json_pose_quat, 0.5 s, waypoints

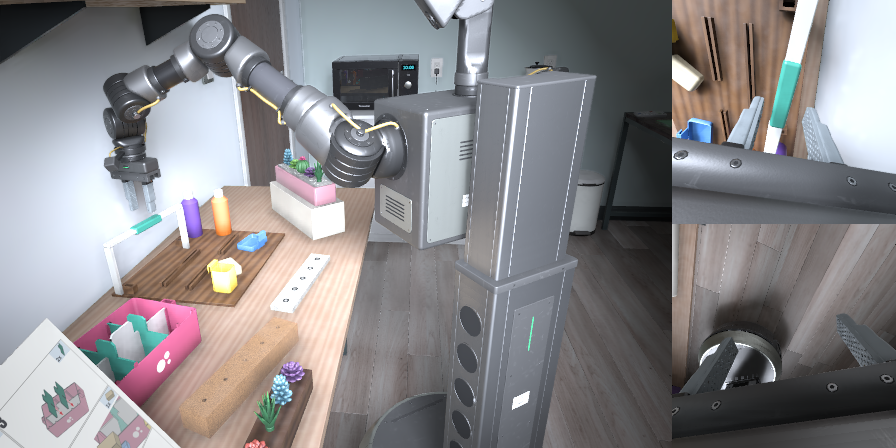R 505 -417 36, 0 0 -100, 0 -100 0, 110. L 491 627 185, 0 0 -100, 74 67 0, 44. Camera -721 677 604, 83 -39 -40, -44 -90 -4
{"right": {"position": [0.505, -0.417, 0.036], "rotation": [0.000, -1.000, 0.000, 0.000], "gripper": 0.110}, "left": {"position": [0.491, 0.627, 0.185], "rotation": [0.002, -0.403, -0.915, 0.000], "gripper": 0.044}}

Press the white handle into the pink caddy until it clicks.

{"left": {"position": [0.492, 0.626, 0.073], "rotation": [0.001, -0.403, -0.915, 0.000]}}
